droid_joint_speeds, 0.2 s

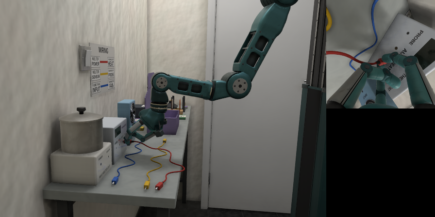R joints -13 18 82 -1 -96 13, 580 92 850, 69 1 -72, 72 0 69, 21, tips 0 29 104, 11 6 148, -13 7 149. Torso joints 733. Base. Camera 364 1014 1130, 10 -98 -17, -99 -11 1

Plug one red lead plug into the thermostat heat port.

[0.00, 0.06, -0.10, 0.00, 0.04, 0.00, 0.96, 0.000, 0.005, 0.006, 0.000, 0.000, 0.000, 0.000, 0.000, 0.000, 0.000, 0.000, 0.000, 0.00]
